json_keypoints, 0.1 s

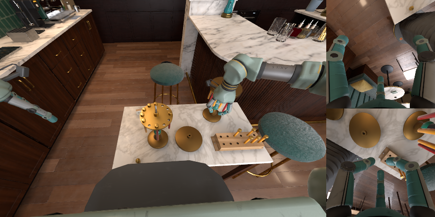R 477 -294 286, 1 0 -100, 9 -100 0, 29, tips 0 -23 147, 20 11 146, -20 11 146. L 334 400 460, 0 0 -100, 0 -100 0, 142, tips 0 82 147, 71 -41 147, -71 -41 147. Base. Camera 103 -4 760, 64 -4 -76, -6 -100 0
{"right": {"points": [476.5, -294.7, 406.1, 474.8, -269.8, 286.1, 479.4, -319.0, 286.1], "thumb": [0.0, -22.7, 146.5], "index": [19.7, 11.5, 146.2], "middle": [-19.6, 11.4, 146.1]}, "left": {"points": [333.9, 399.9, 580.2, 333.9, 318.7, 460.2, 333.8, 480.8, 460.1], "thumb": [0.0, 82.0, 146.6], "index": [71.1, -41.0, 146.5], "middle": [-71.1, -41.0, 146.5]}, "base": [0.0, 0.0, 0.000]}

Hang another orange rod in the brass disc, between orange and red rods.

{"right": {"points": [463.3, -367.7, 385.9, 460.8, -342.9, 265.9, 466.7, -392.0, 265.9], "index": [19.8, 11.6, 146.2], "middle": [-19.6, 11.5, 146.1]}, "left": {"points": [334.0, 399.7, 580.3, 333.9, 318.6, 460.3, 333.8, 480.7, 460.2]}, "base": [0.0, 0.1, 0.000]}
